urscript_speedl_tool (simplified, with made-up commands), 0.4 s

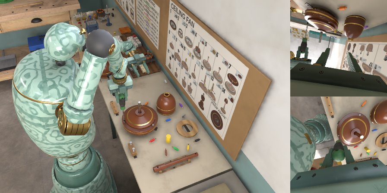R -120 870 880, 1 100 -2, 94 0 35, 31. L -18 920 1149, 43 30 -85, 89 0 45, 55. Base. Camera 1103, 0 70 72, 100 1 0

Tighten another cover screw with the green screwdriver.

right: speedl(in_tool([0.001, 0.001, -0.005, 0.00, -0.03, -1.66]), a=5)
right: rq_move(205)
left: speedl(in_tool([0.000, 0.000, 0.000, 0.00, 0.00, 0.00]), a=5)
left: rq_move(128)
set_base([0.000, 0.000, 0.000])
